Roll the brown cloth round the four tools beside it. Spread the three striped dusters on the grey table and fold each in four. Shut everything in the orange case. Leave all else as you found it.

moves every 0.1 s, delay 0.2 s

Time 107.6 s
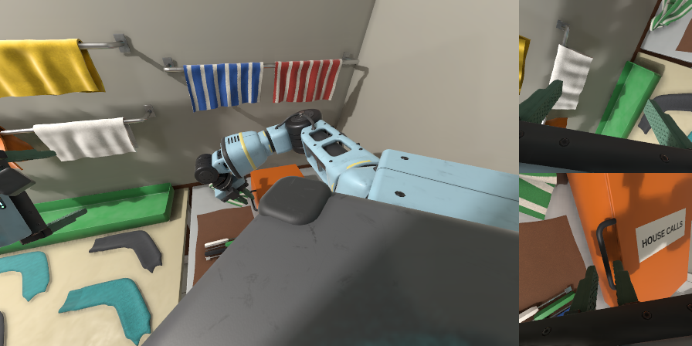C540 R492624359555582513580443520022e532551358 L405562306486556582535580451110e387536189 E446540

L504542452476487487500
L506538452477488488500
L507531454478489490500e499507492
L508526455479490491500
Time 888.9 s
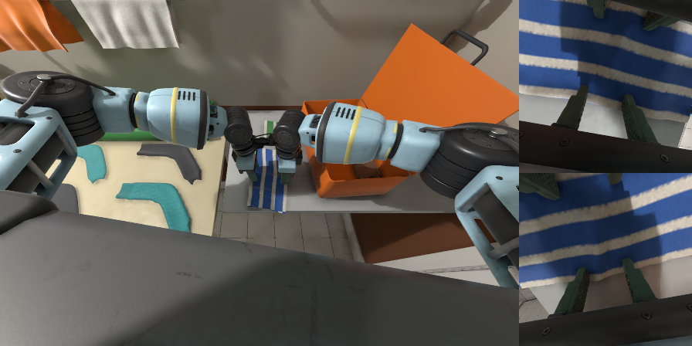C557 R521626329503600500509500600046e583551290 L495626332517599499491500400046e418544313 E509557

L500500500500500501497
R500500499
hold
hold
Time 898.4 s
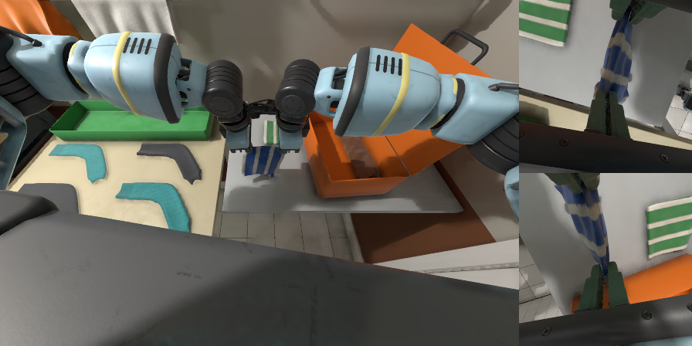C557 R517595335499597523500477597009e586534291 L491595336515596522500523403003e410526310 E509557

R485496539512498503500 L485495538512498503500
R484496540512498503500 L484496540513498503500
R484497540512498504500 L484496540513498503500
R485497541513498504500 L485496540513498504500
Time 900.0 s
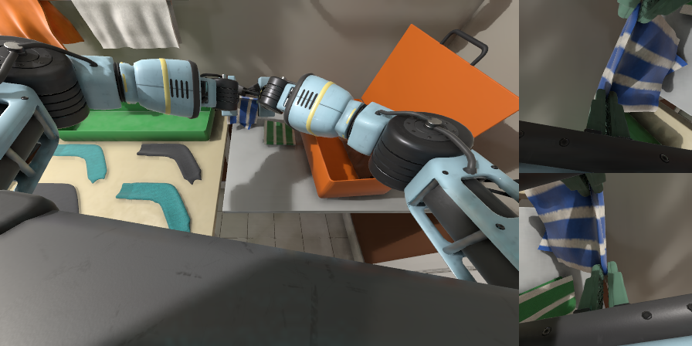C557 R499596398477555581499417556008e557550293 L474596398493556583501583444003e419535313 E509557

R501510507 L500509507
R501510501 L500510501
R501510497499500500500 L500509496499500499500
R500511493497501499500 L500511493497501499500
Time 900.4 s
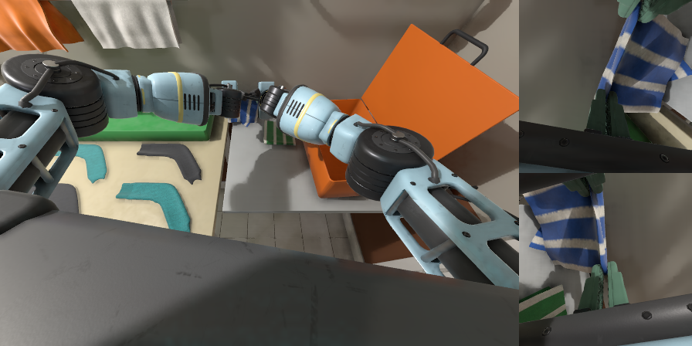C557 R499600402476550583499414551008e551554292 L474600402492551586501586449003e422539314 E509557

R500510488496501499500 L500511489495501499500
R501511485495501499500 L500511485495501499500
R502512483495502499500 L500512482495501499500e493498499
R500514482495502499500e512500501 L500515482495502499500
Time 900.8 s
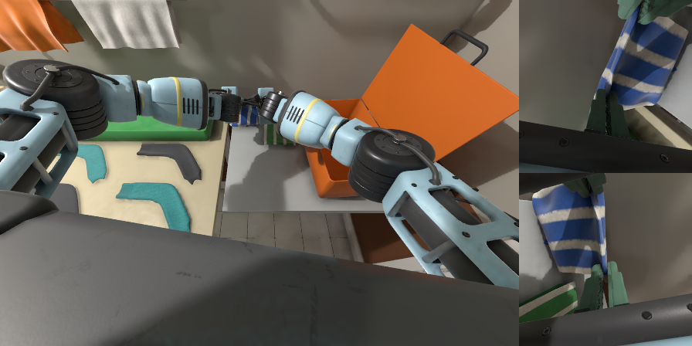C557 R499605397478555581499417556008e554556292 L474605397494556583501583444003e420540313 E509557

R500515481496502498500 L500515481496502499500
R501515481496502498500 L499516481496502499500
R501516481496502499500 L500517481496502498500
R501515481496502498500 L501516481496502498500
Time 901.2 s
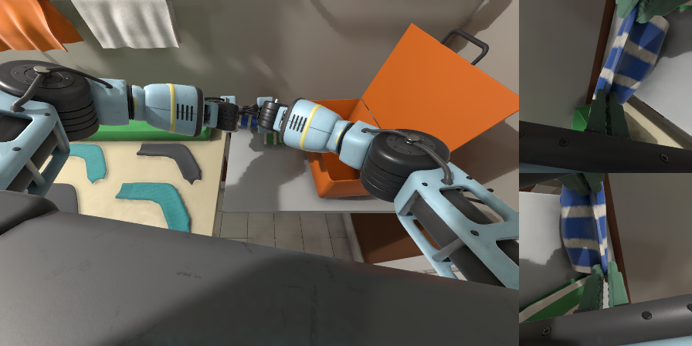C557 R499611389482560578499421561008e560556292 L474611389498561579501579439003e416541312 E509557

R500515481496502498500 L500515481497502499500
R500514482497502498500 L500515482497502499500
R500515483497502498500 L500515482497502498500
R500514484497502498500 L500514484497502498500e494503498
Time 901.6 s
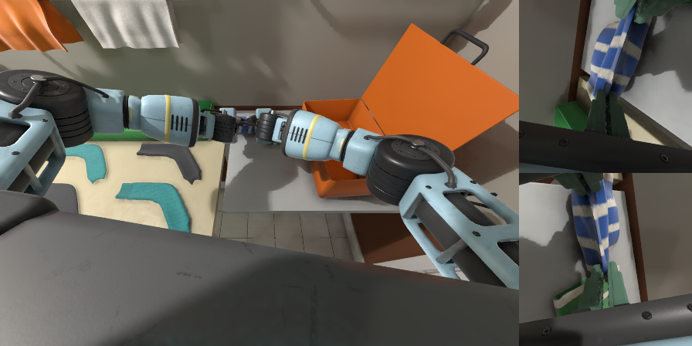C557 R499617380485565575498424565008e563559292 L474618381502565576501576434003e413544311 E509557

R500512485497502499500 L500512485497501498500
R501509487497502499500 L500510487497501499500
R501507489 L500507489498501499500
R500506491499501499500 L500506491499501499500
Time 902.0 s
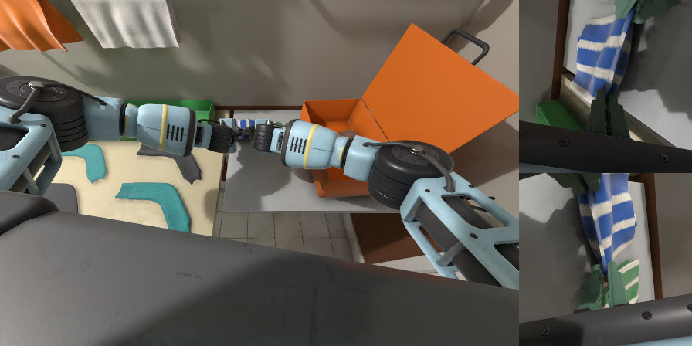C557 R500623374489568572499427569008e564561291 L474623374505569573501573431003e410545310 E509557

R500504494499501499500 L500504494
R500502496 L500502496
R500501497 L500501498499500500500
hold
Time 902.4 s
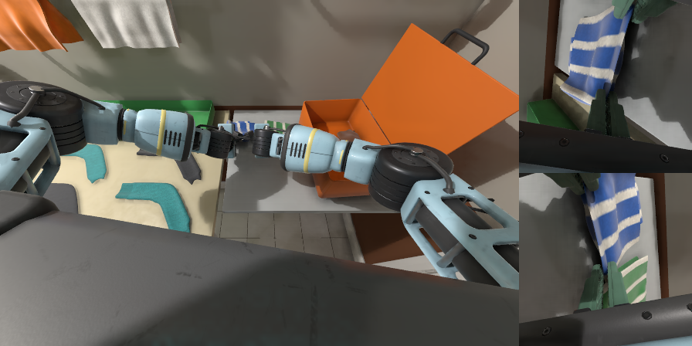C557 R500624371490569571499428570008e565562291 L474624371506569572501572431003e409546310 E509557

hold
hold
L500499500500500500510
R500499500500500500510 L500499500500500500506
R501498500 L499498500
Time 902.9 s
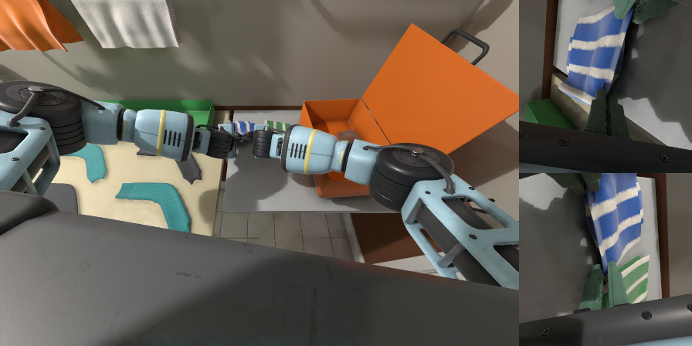C557 R500624370490569571499428570008e565562290 L474624371506570571501572430007e409546310 E509557

L500497499500500500506
R500498500 L500497499
R500497500 L500498499501500500504
R500497499e500495501 L500498498
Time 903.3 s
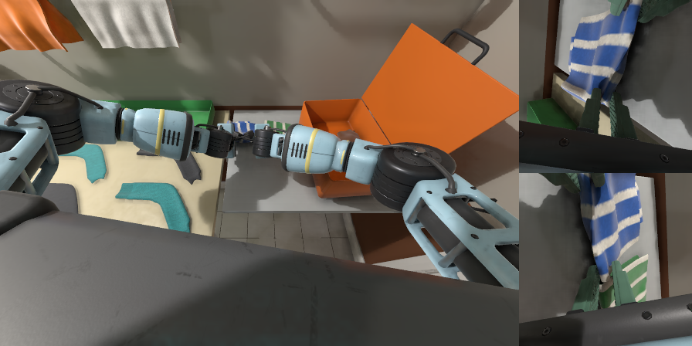C557 R500624370490569571499428570018e565561291 L474623371506570571501572430014e409546310 E509557

R500497496 L500498496
R500497494 L499497494
R501498492 L499498492
R499497491 L500497491
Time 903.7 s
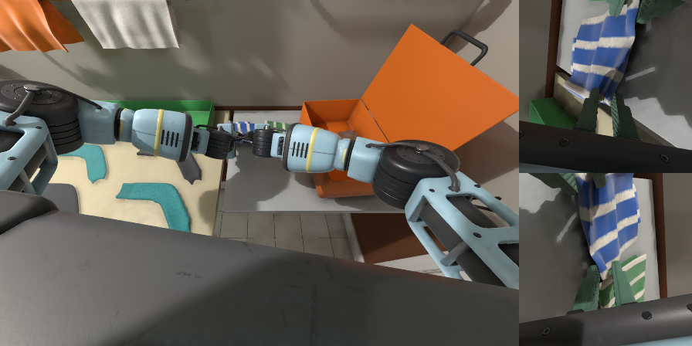C557 R500623369491570571499428570018e567560291 L474623369506569572501572431018e408546309 E509557

R500497490 L501497490
R500496490 L501496490
R500494490500501500503 L500495489500500499503
R500491488 L500491488
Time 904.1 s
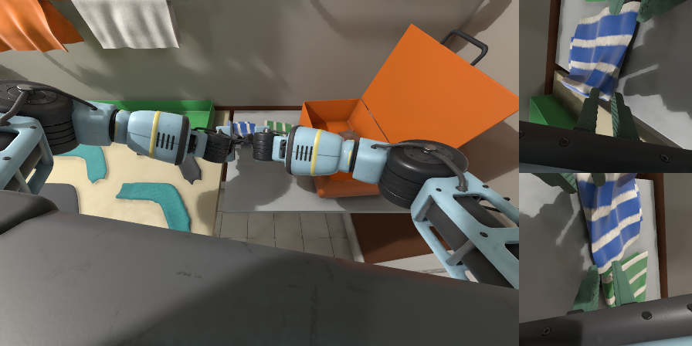C557 R500622365491570571499428570018e569560291 L474621365506569572501572431018e406545309 E509557

R500488487 L500488487e495491499
R501485486 L501486485e496488500
R501484483 L501484483
R502481481e512487501 L502481480
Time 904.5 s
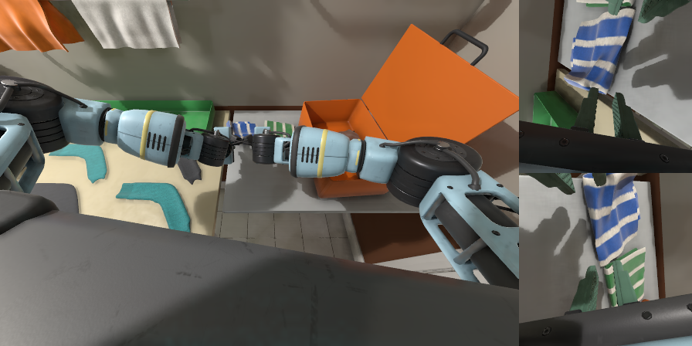C557 R500616359491570571499428570021e573557291 L475616359507569572502572431021e404542308 E509557

R502478478500500500503 L503478478500500501504
R504477477 L503478476
R504478476 L504478476
R504477477 L504478476
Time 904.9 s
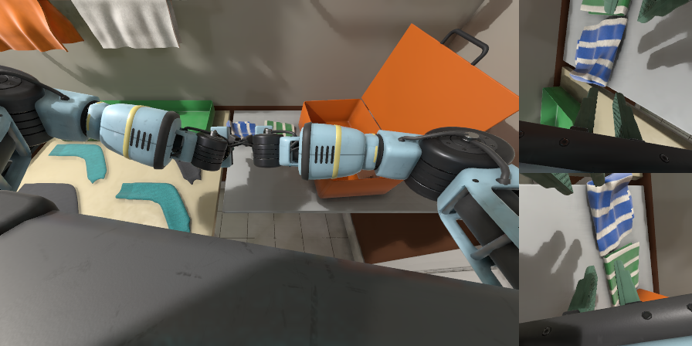C557 R502607350491570571499428570024e579552291 L476607350507569572501572431025e402537308 E509557

R503478478 L504478477
R503481482500500500500 L503482482
R502487487 L502488487
R501494494 L501494494
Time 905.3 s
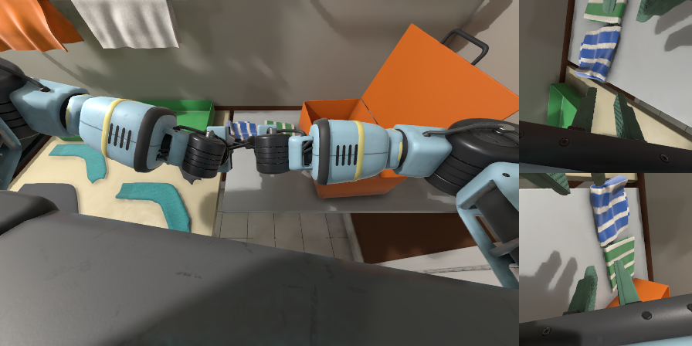C557 R503598340491570571499428570024e583548291 L477598340507569572501572431025e402534308 E509557

L500498498e500496500
Le500497500
hold
hold
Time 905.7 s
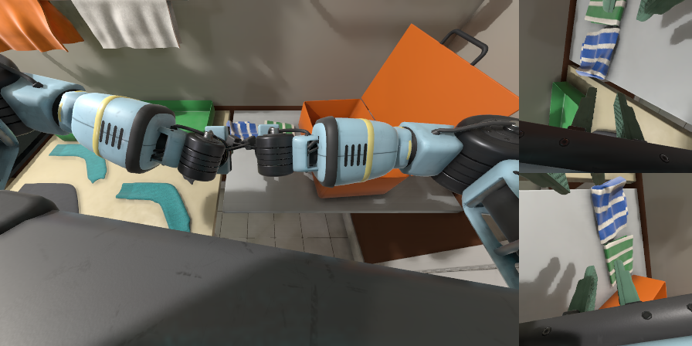C557 R503597339491570571499428570024e584547291 L477597339507569572501572431025e402533308 E509557

hold
L500503507498500499500
L501506516497501499494
L500510526496501499500
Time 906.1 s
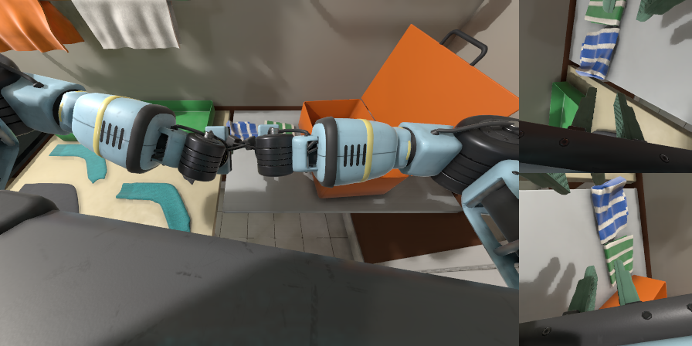C557 R503597339491570571499428570024e583548291 L477597340507570571502571430025e402533308 E509557

L500513532495501499494e499501500
L500514535494501499500e504499502
Re500497501 L500513536494501499495
L500513536494501499500
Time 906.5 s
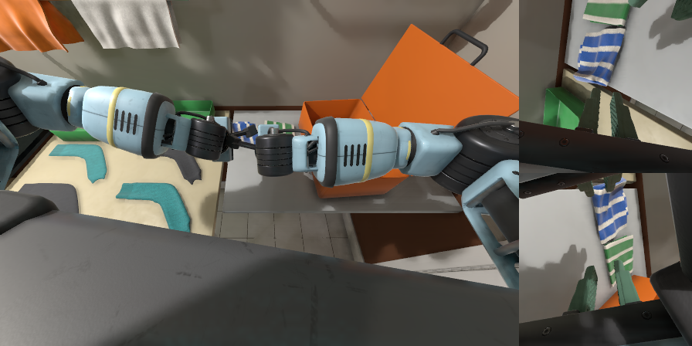C557 R503597339491570571499428570024e584547291 L477602352509575566502566425015e402533307 E509557

L501513535494501499500
R500501499 L501514535493501499500
L501513533494501499497
L501514530494500499500
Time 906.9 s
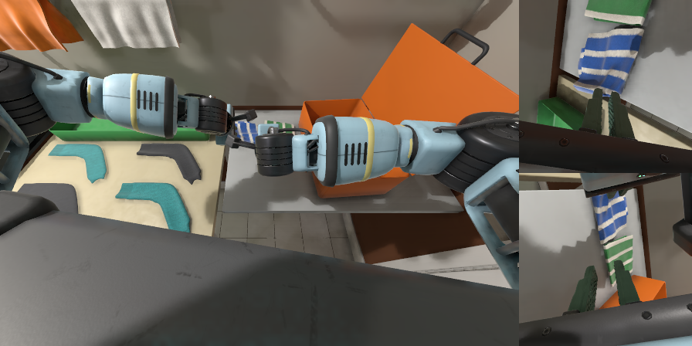C557 R503596338491570571499428570024e583546291 L478608368510581558501558419010e406535309 E509557

L501514526493500500500
L501513525493500500500
L501513523493499500495e523507506
L501514523493499501500
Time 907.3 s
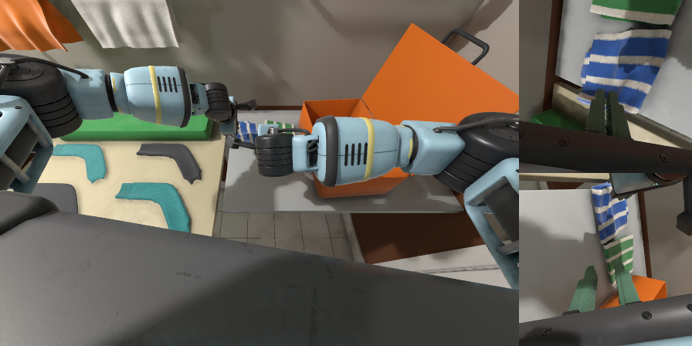C557 R503596338491570571499428570024e583546291 L478614380511586550501550413004e414538312 E509557

L501513521493500501500
L500513515495500501500
L499510509497499501500
L498509504
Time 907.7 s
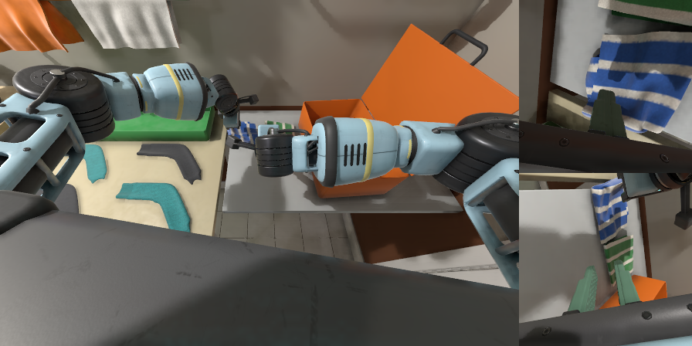C557 R503597338491570571499429570024e583547291 L478620389509591541501541409000e424544314 E509557

L498509502499500501500
L496507501499500501500
L494505501
L493502500500499501500
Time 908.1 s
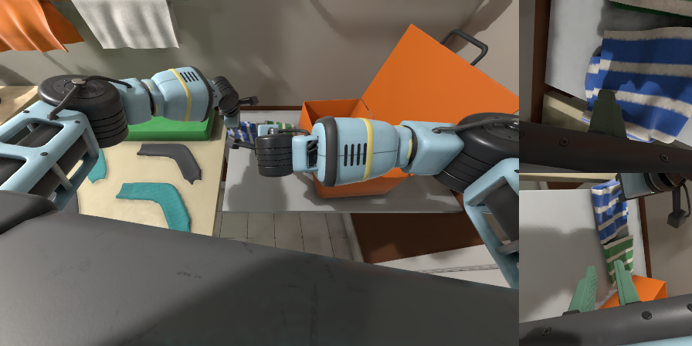C557 R503597339491570571499428570024e583547291 L477624390508592539502539408000e427546314 E509557

L492501500
L492500500500500501500
L492501500500500502500
L494500500
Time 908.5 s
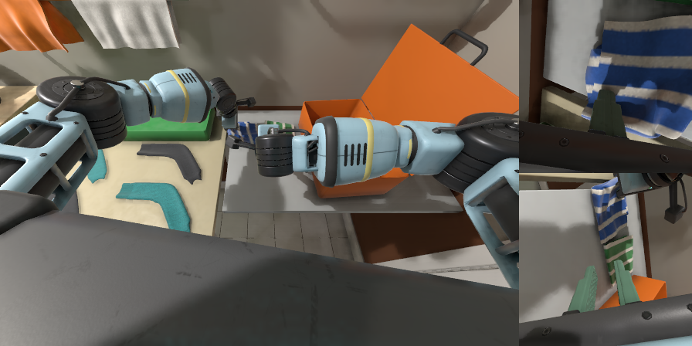C557 R503597339491570571499428570024e583547291 L474625390506592539502539408000e425546314 E509557

L496500500500499501500
L497500500
hold
hold
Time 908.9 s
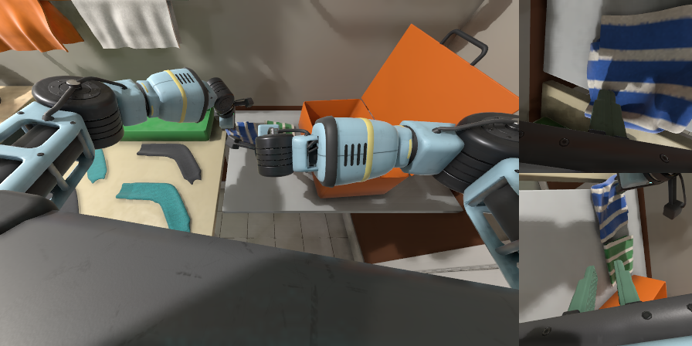C557 R503597339491570571499428570024e583547291 L472625390505592539502539408000e424546314 E509557

hold
R500499501 L500497500
R501498502501500500497 L500493499500500500510
R502497503 L500487499501500500507e496488501
R504496503501500499500 L501483498502500500500
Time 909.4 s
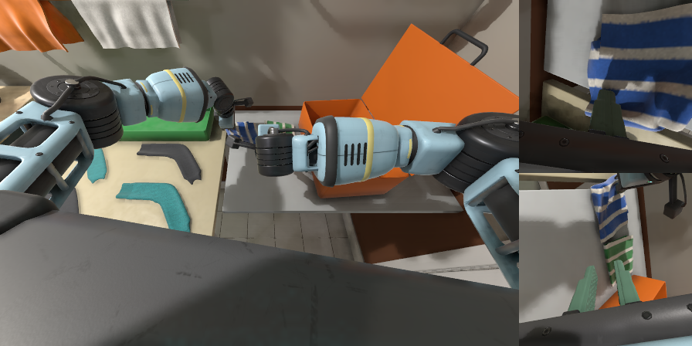C557 R504596339491569572499428570022e584546291 L472624390504592539502539408007e423545313 E509557

R506493504502500499500 L502480494504500500505
R508489505504501500496 L503479490506500501507
R512483507505501500500 L505476486509499501500
R515478508506501499500 L507474481512499501504
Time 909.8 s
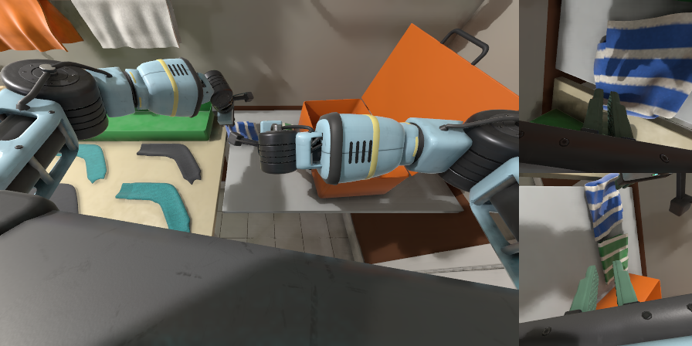C557 R506593341492567574499426567017e585545290 L472615388504590544502544410011e419538313 E509557

R517477508506502499500 L507473478514499501500
R517477508506502499496 L507473478515499501504
R517476509506502499500 L507473478515499502500
R517477509506502498500e513486495 L508473478514499502503e495487498
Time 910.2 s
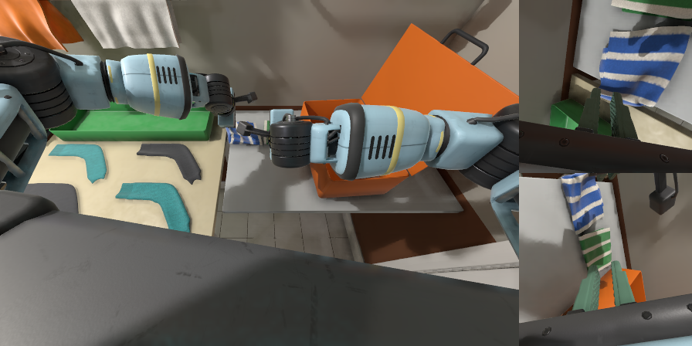C557 R513583344494560580499420560013e591540289 L476603379502579562502562421019e412531311 E509557

R517477508507501498500e512486495 L508473478514499501500e498488498
R517477508507501499497e512488494 L507474479514499501500e501490500
R513483506505501500500 L505480483511499501500
R509488505503501500500 L504485488507499501500
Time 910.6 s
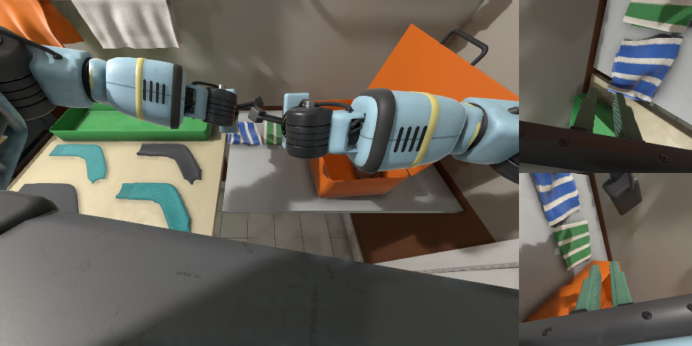C557 R520574348497552585499415552010e596535287 L479592369500564577502577436022e410526310 E509557

R504494503 L502493494
R502497501 L501498499501500500503
hold
hold
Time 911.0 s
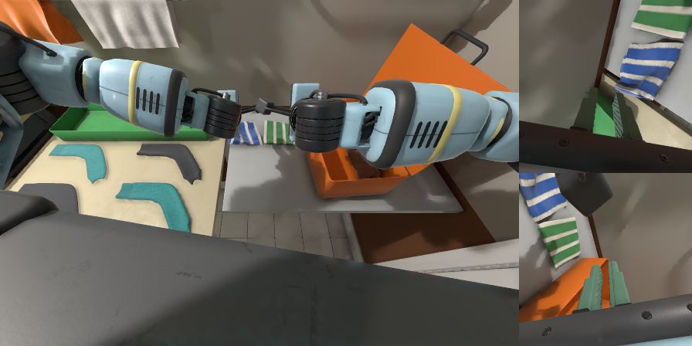C557 R523570349498550587499413550010e598534286 L480588366499558581502581442025e411525310 E509557

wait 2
E495491
E484467
E469435
E457410
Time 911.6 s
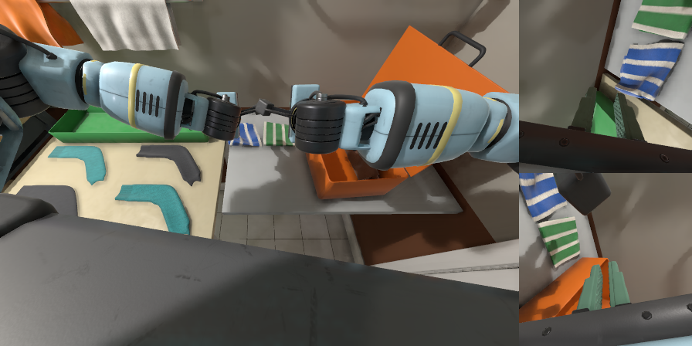C555 R520571349496550587498413550010e597534287 L477588365497558581503581442025e410526308 E508555

E453403
E461419
hold
hold
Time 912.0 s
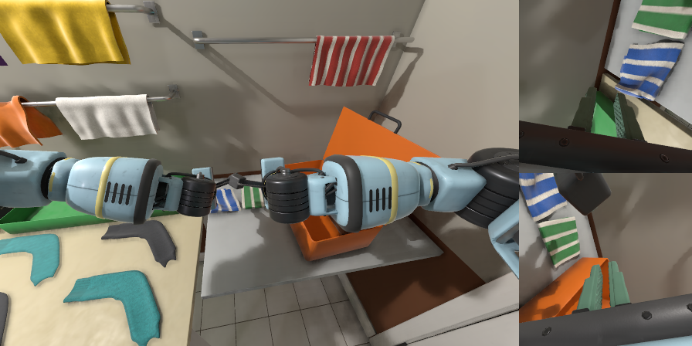C533 R499579345480550584489413549010e586542298 L454596353483558579513581443025e397534284 E498533

hold
hold
hold
hold
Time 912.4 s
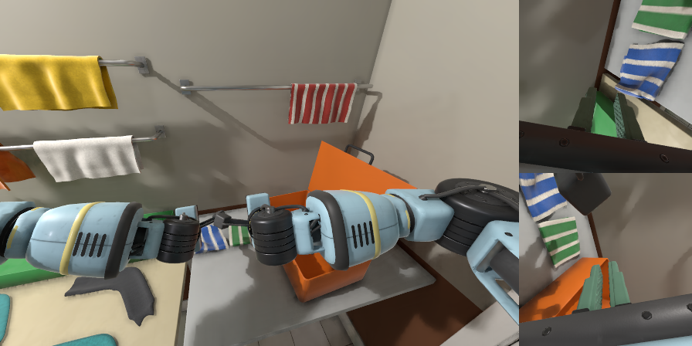C528 R495581344477550584487413548010e583544300 L449598350480558579515581444025e395535280 E496529

hold
R502495503501500500500 L501497501502500501500
R506488507503500500503 L503492503505500502500
R511478513504501501500 L505485505510500503500
R514470517505500501500 L507480507513500504500
R517464521507500502500 L508478508515500504500
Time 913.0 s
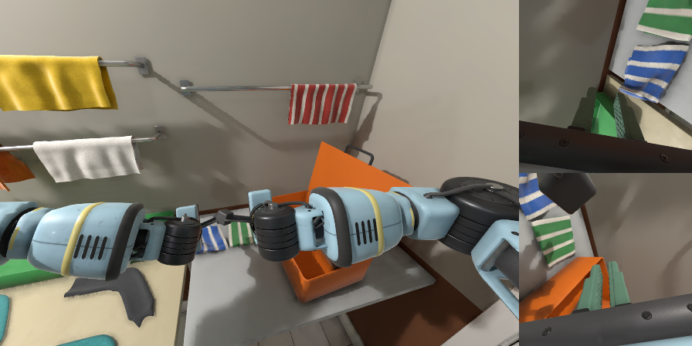C528 R497576347477547585488412545010e586542299 L450595351478552583513586450025e397535280 E496529

R519463522507500502497e518484493 L509476509516500504500e514497506
R519463522507500502500e517484492 L509475509517500505500
R519462522507500501493e516486492 L509474509517500505503
R519462522507500502500e515488492 L509475508517500504500
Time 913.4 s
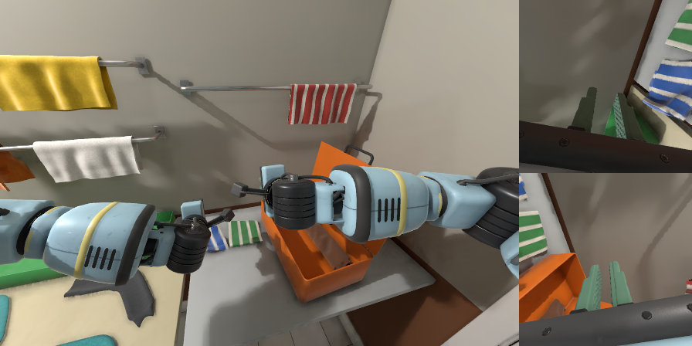C528 R504560356476537590490407536005e593536296 L454584355476529592507596472025e402534283 E496529

R518461522507500502495 L509474508517500504500
R518462522507500502500 L508475508517500505500
R518463522507500502500 L509476508516500505500
R518465523507500502500 L508477511517500504500
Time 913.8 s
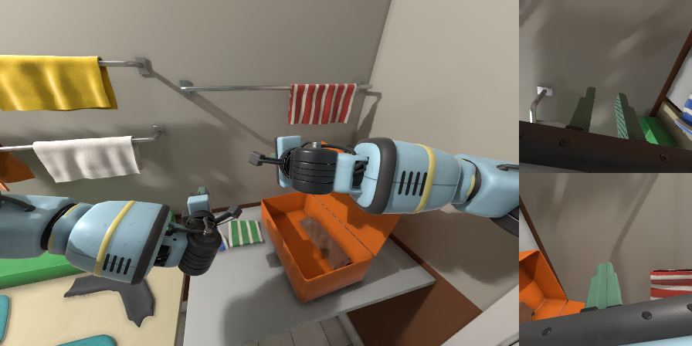C528 R512543366475527593493404526000e599531293 L457573359475504597500600496028e407534286 E495529

R518468522507500501500 L507479513517500504500e517500506
R517470523506501501500 L506482514517500505500e517503506
R516471524506500502500 L506481515517500505500e512510505
R516472524506500502500 L505483515516500504500e510517505
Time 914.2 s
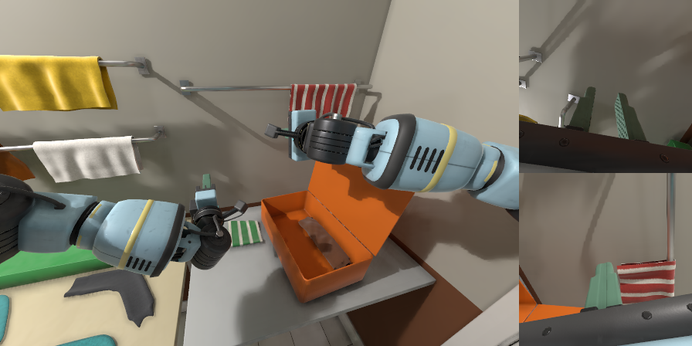C528 R520529376475517595495401516000e602529291 L461564364475477594494597522028e414535288 E496529

R517472524506500501500 L505484515516500504500e510520505
R516470524506500501500 L505483515517500504500e510520504
R516472523505500501500 L506483515517500504500e513520504
R515474522505500502500 L505483514516500504500e513519503
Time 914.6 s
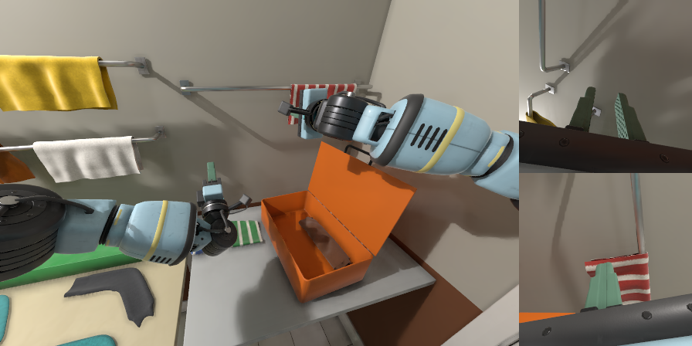C528 R527516386475508596497400508000e602527291 L463557371477454586488589545028e419543290 E496529

R514476520505500502500 L505486512514500504500
R510482515504500501500 L503490509510500504500
R507488510 L503494505507501503500
R503494505501500500500 L501497502
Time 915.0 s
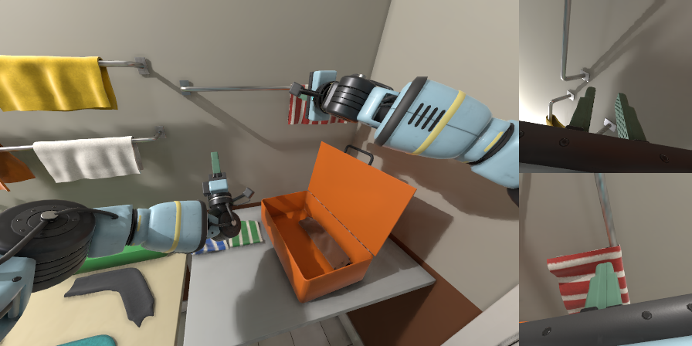C528 R532506395475501597500400501000e600525291 L465550376480436574483577562028e425549291 E496529

R501498501501500500500 L501499501501500500500
hold
L500500500
R499500501
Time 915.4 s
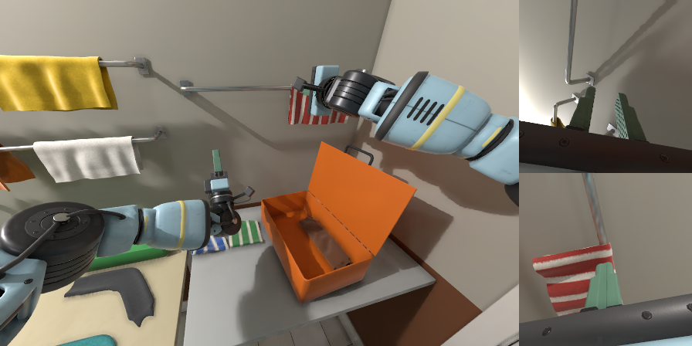C528 R533505396475500597500400500000e600525291 L465550377481433572482574565028e426550292 E496529

R498500504
R496500508
R495500511
R495500512
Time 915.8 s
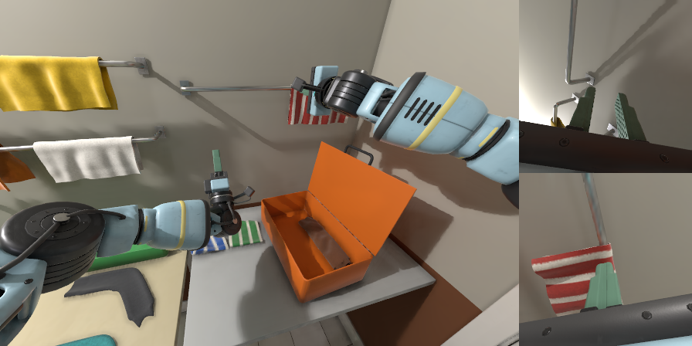C528 R533504398475500597500400500000e598525292 L465550377481433572482574564028e426550292 E496529

R495500511
R496501509499500501500
R497500505
R499500502500500500500
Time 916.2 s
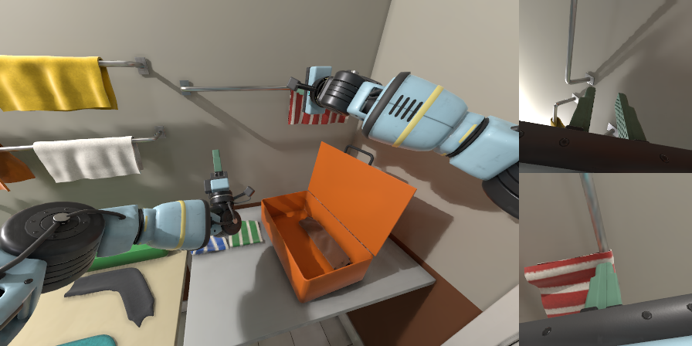C528 R530505403475500597500400500000e593525294 L465550377481433572482574564028e426550292 E496529

hold
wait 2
R500500501
R500500502
R499500503
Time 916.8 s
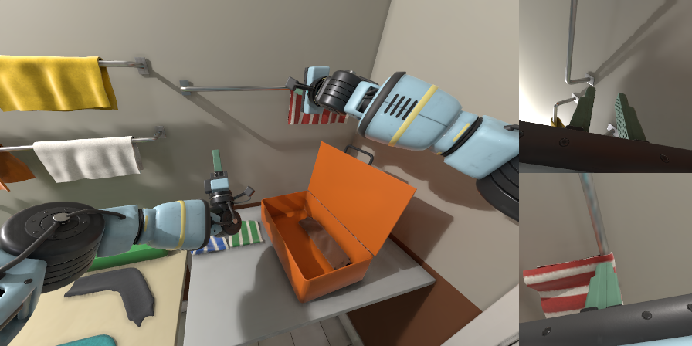C528 R530505404475500597500400500000e592525294 L465550377481433572482574564028e426550292 E496529

R499500503
R499500503
R499500503
R499500502
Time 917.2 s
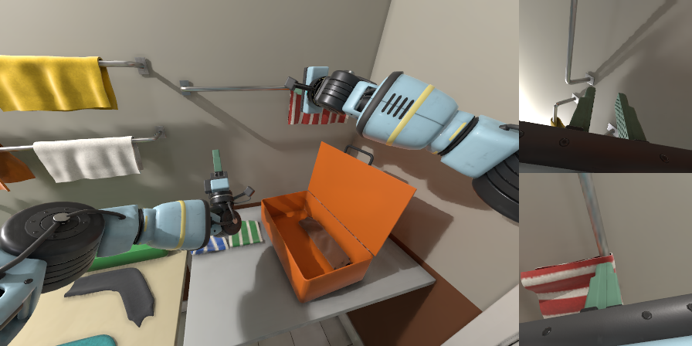C528 R530504405475500597500400500000e591525295 L465550377481433572482574564028e426550292 E496529

R500500502
R500500500
hold
hold
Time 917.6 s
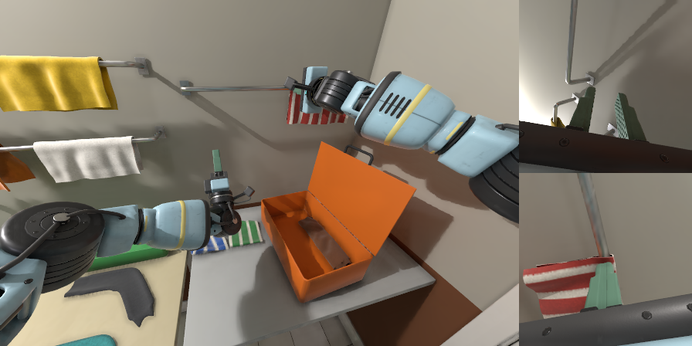C528 R530504405475500597500400500000e590525295 L465550377481433572482574564028e426550292 E495529

hold
hold
hold
hold
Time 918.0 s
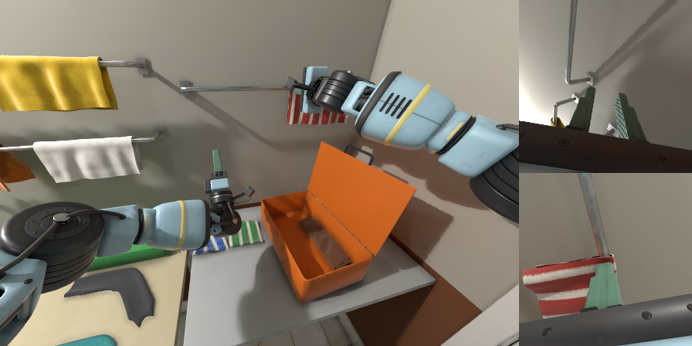C528 R530504405475500597500400500000e590525295 L465550377481433572482574564028e426550292 E496529

hold
hold
R500500501
hold
R499501500
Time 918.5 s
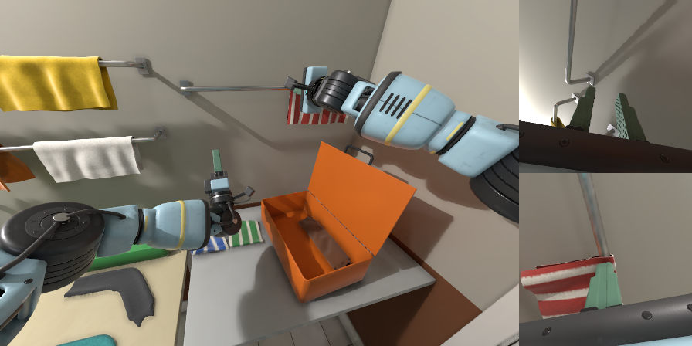C528 R530504405475500597500400500000e590525295 L465550377481433572482574564028e426550292 E496529

R496501499
R491500498
R485500497
R482500496
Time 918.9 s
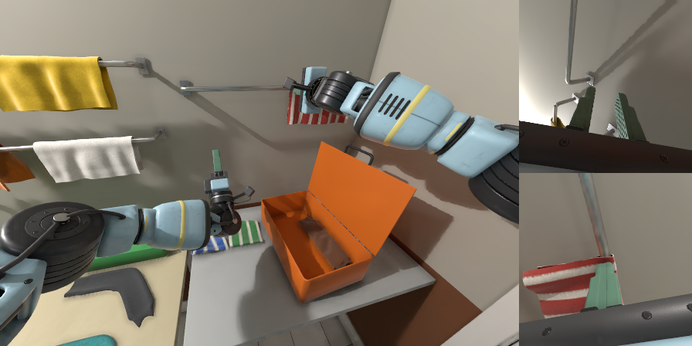C528 R528505405475500597500400500000e590525295 L465550377481433572482574564028e426550292 E495529

R481500496
R482500496
R482500496
R483500496
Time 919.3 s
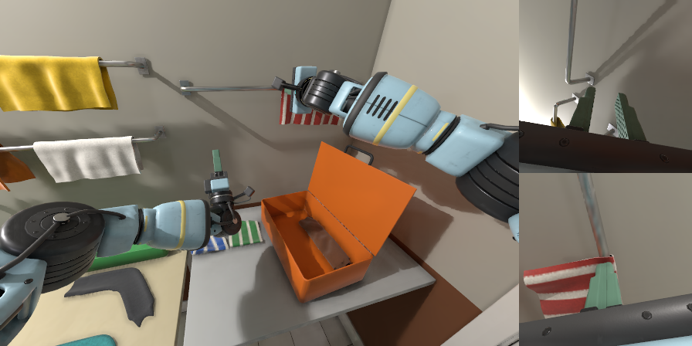C528 R520504403475500597500400500000e585525297 L465550377481433572482574564028e426550292 E496529

R487501497
R491501498
hold
hold
